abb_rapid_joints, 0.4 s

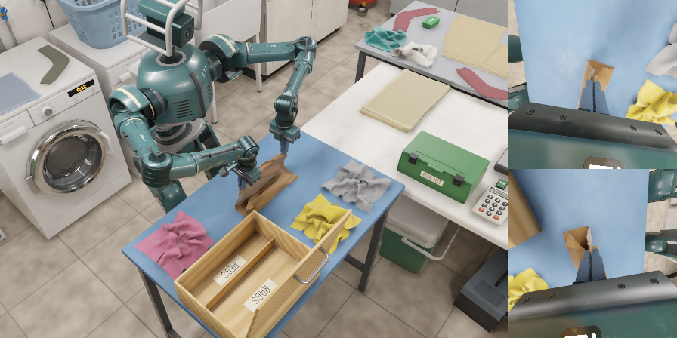R joints 96 25 -105 103 103 -78 -14, 386 -59 924, -19 1 -98, -98 3 19, 3. L joints 91 50 -99 120 86 -82 -20, 387 178 924, 1 -1 -100, 100 -1 1, 2. Torso joints 399. Base. Camera 1140 -798 2084, -48 51 -72, 75 66 -4
T_ROB_R: MoveAbsJ [95.7,24.8,-105.1,102.7,103.1,-78.4,-13.7], vmax, fine, tool0;
T_ROB_R: g_MoveTo 2.7;
T_ROB_L: MoveAbsJ [90.8,49.5,-99.2,119.6,86.0,-81.9,-20.2], vmax, fine, tool0;
T_ROB_L: g_MoveTo 2.0;
Set_torso [398.7];
Set_base [0.0,0.0,0.0];

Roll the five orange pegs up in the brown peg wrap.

T_ROB_R: MoveAbsJ [93.2,21.6,-103.2,89.1,108.7,-84.0,-24.1], vmax, fine, tool0;
T_ROB_R: g_MoveTo 5.4;
T_ROB_L: MoveAbsJ [90.9,46.4,-97.9,111.4,87.7,-82.7,-25.7], vmax, fine, tool0;
T_ROB_L: g_MoveTo 0.0;
Set_base [-0.2,-0.1,0.0];
